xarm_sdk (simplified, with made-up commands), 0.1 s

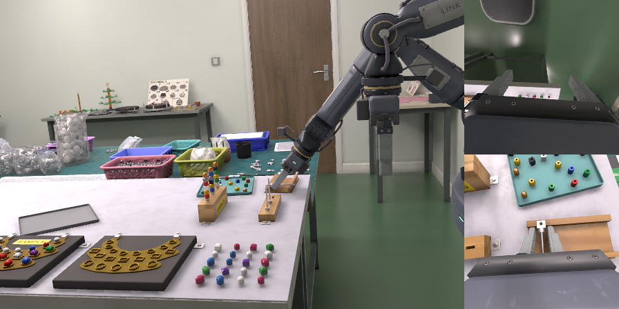R 656 -231 877, 64 -2 -77, -3 -100 0, 23. L 363 330 1079, 0 0 -100, 0 100 0, 110. Base. Camera 408 1239 1297, 25 -95 -21, -97 -23 -8
right.set_servo_cartesian([656.2, -231.0, 876.9, 179.8, -39.7, -1.5])
right.set_gripper_position(179)
left.set_servo_cartesian([362.7, 329.9, 1079.3, 180.0, -0.1, 180.0])
left.set_gripper_position(850)
base.move(0.0, 0.0, 0.0)

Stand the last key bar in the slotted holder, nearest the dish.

right.set_servo_cartesian([656.8, -231.3, 876.7, 179.8, -39.6, -1.0])
right.set_gripper_position(1)
left.set_servo_cartesian([362.8, 329.8, 1079.5, 180.0, -0.1, 180.0])
